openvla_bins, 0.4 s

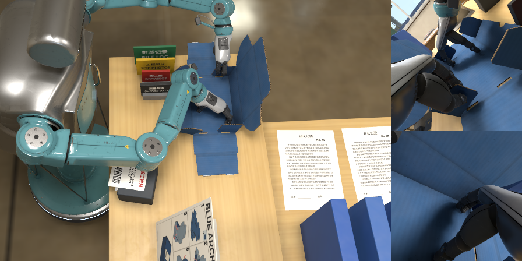R 62 -57 1608, -4 42 91, 94 33 -10, 90, tips 14 -5 125, 21 99 125, 5 100 125. L 84 -216 1645, -2 57 82, -12 -82 56, 0, tips 15 -39 123, 22 -52 125, 4 -52 125. Base. Camera 1453, 6 -41 -91

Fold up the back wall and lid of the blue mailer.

128 128 128 128 128 128 229 130 128 127 128 128 128 127 127 128 133 141 139 126 93 145 0 127 129 129 127 129 128 128 128 128 128 128 128
